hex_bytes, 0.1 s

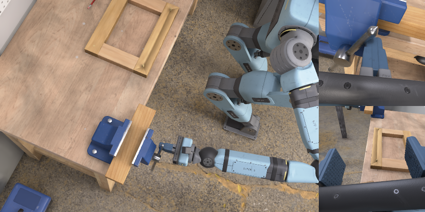R 290 1131 1139, -33 8 -94, -92 -26 30, 94. L 135 1364 328, -96 15 25, 25 0 97, 0. Camera 1442, 8 94 34, 100 -9 0

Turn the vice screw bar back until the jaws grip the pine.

80080080080080080000083271481C800800800FFA
